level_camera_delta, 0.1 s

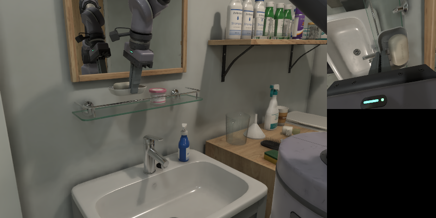R -102 142 814, -19 95 25, -54 -31 78, 3. Camera 500, 0 25 97, 100 1 0

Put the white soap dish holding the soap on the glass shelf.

R497499507501500501497
